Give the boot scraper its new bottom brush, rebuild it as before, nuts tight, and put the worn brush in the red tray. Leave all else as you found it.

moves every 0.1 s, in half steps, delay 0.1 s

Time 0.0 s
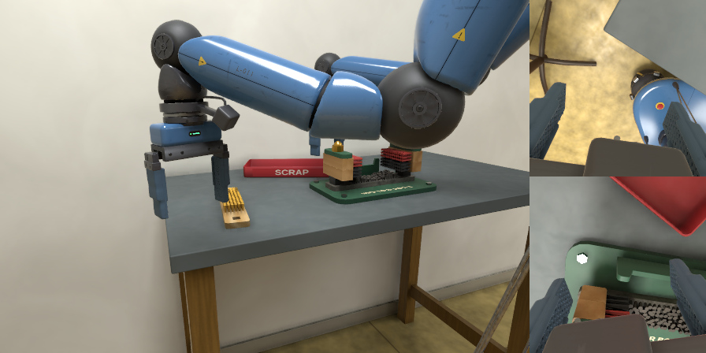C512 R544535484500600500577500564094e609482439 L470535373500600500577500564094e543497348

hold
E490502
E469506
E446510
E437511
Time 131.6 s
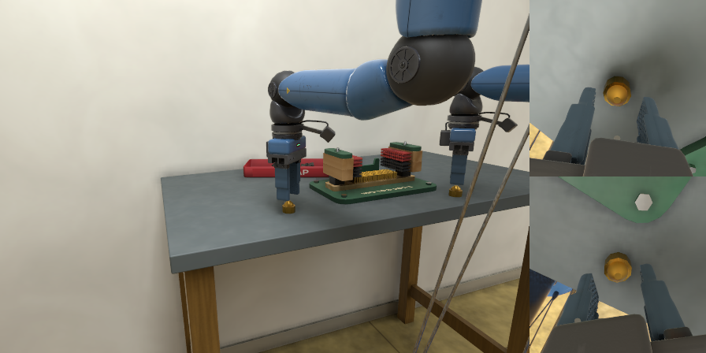C512 R617549447500600500549500587042e661484381 L511549428500600500549500587042e551485358

R500516500 L500516500
R500530500 L500530500
R500536500 L499536502
R500534500 L500534500
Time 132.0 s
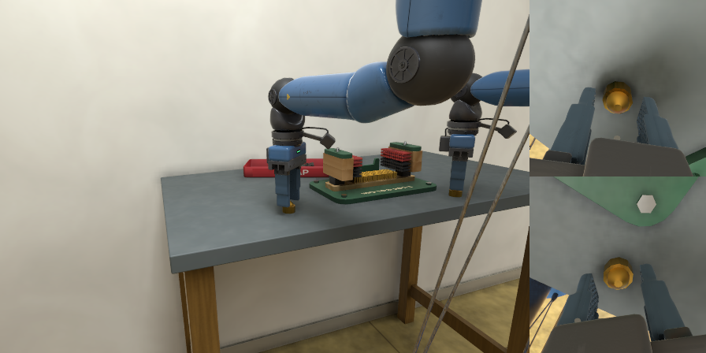C512 R617554447500600500549500587042e661484381 L511554428500600500549500587042e550485359

R500520500 L501520498
R500506500
L500500500
R500500500500500500473 L500500500500500500473
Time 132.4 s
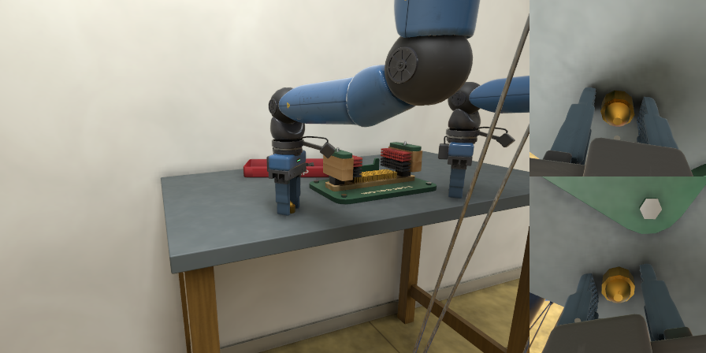C512 R617557447500600500549500587042e661484382 L511557428500600500549500587042e550485359

hold
hold
hold
hold
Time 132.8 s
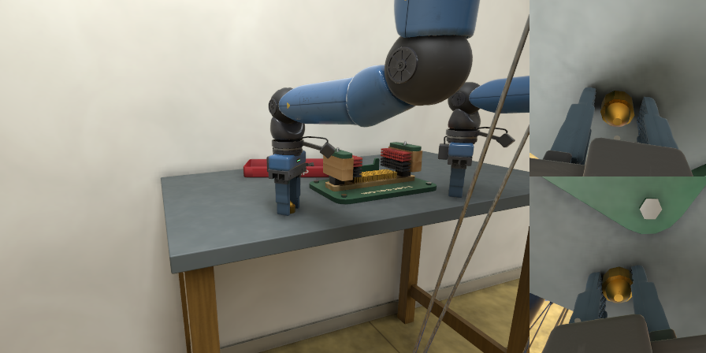C512 R617557447500600500549500587027e661484382 L511557428500600500549500587028e550485359

hold
hold
hold
R501486498500496500500 L500486500500496500500
R501472498500492500500 L502470501500492500500
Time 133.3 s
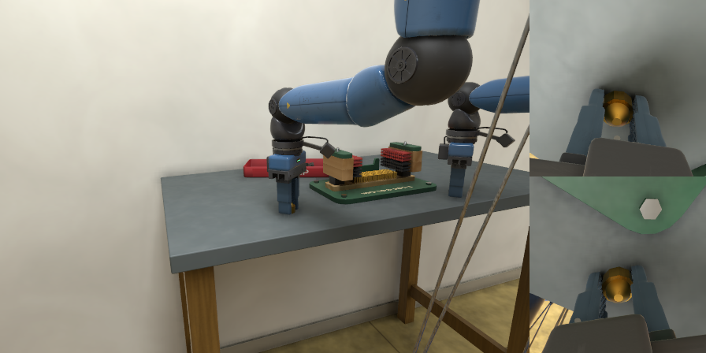C512 R617556447500600500548500588027e661484381 L511556428500600500548500588027e550485359

R500452500500482500500 L504450501500486500500
R500434500500472500500 L505432504500476500500
R499426502500466500500 L508424507500470500500
R496426505500464500500 L511426510500468500500
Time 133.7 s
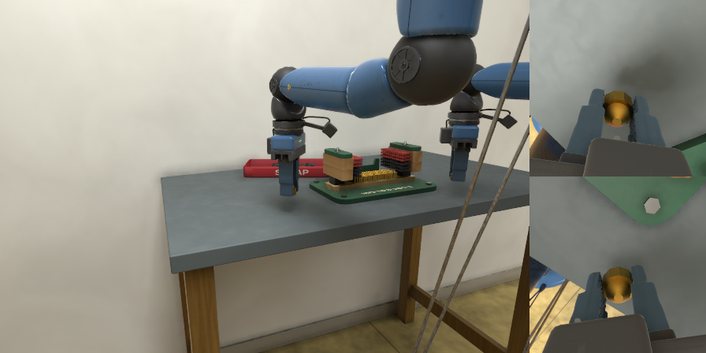C512 R617543447500600500531500595027e661483381 L512542429500600501533500594027e551485358

R492432512500464500500 L516432516498468499500
R490438518500464500500 L520438522498470499500
R486444523500464500500 L527446526501470498500
R482450528499464497500 L533454533501468498500
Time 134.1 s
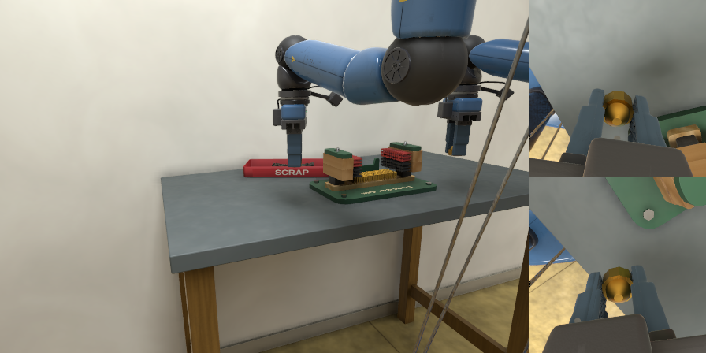C512 R615529451499600500503500600027e659484385 L517529433500600500510500600027e549485362

R475458534501464498500 L540464537500468500500
R471466541500464500500 L546472544500468500500
R468476550500462500500 L554484551500468500500
R463486557500462500500 L562492558500468500500
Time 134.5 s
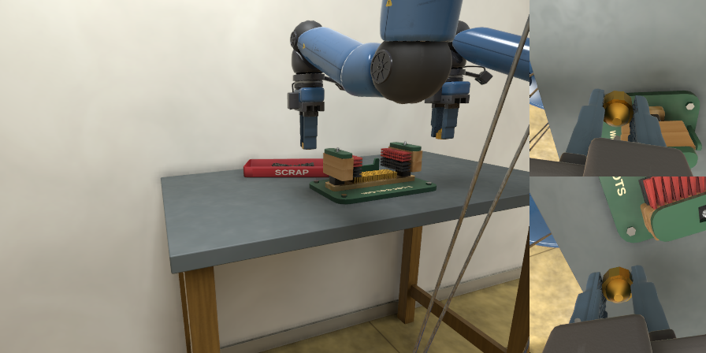C512 R609521460500600500475500597027e651485396 L527522443499600500485500599027e548484369

R457494561500464500500 L565498563501468498500
R454498564499464502500 L565500563501468498500
R460506560499464502500 L559504557501470498500
R468514550502468501500 L551508548502472501500
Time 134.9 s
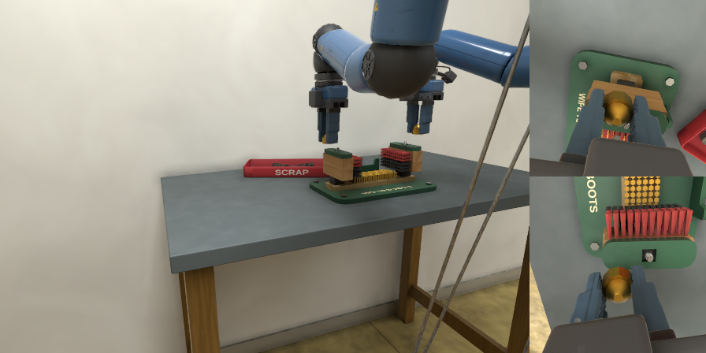C512 R599521474500600499449501586027e642483410 L541523456500600499462500592027e549482379

R479520529502476501500 L534512529502480501500
R493520508500484500500 L515512512503488499500
R498512499502492501500 L504508501501494498500
hold
